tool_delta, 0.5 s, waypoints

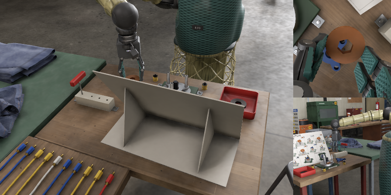R -92 547 835, 0 100 0, -100 0 -3, 56. Camera 658, -4 62 78, 100 7 0

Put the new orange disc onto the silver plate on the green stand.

R502347486501500431490
